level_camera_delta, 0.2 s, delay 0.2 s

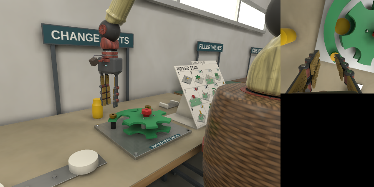R -119 198 675, -1 100 0, 83 1 -55, 38. Base. Camera 1140, 1 23 97, 100 -2 0

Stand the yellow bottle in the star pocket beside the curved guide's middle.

R450478583500460499524 B500500500
